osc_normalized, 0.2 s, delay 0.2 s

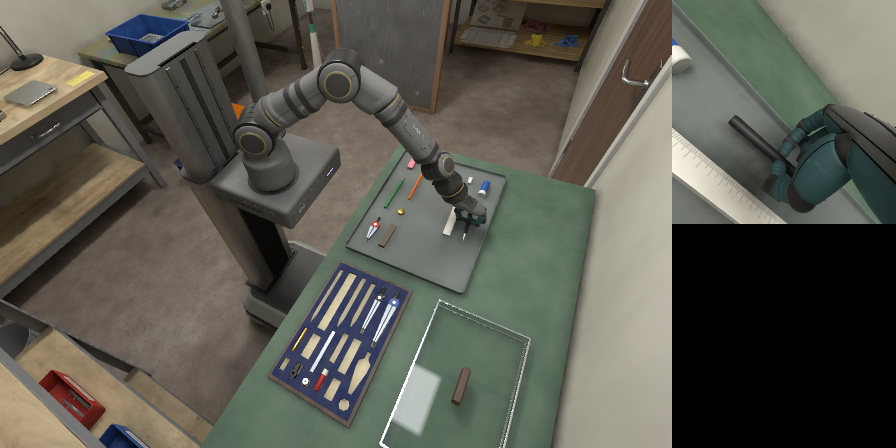R 592 150 16, 1 0 -100, 100 2 1, 1, tips 15 28 90, 16 46 92, 6 37 55. Base. Camera 628 -493 799, -37 49 -79, 87 49 -11

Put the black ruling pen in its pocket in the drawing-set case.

[-0.171, -0.235, 0.017, 0.007, 0.007, -0.015, 0.99, 0.000, 0.000, 0.000, 0.000, 0.000, 0.000, 0.000, 0.000, 0.000, 0.000, 0.000, 0.000]
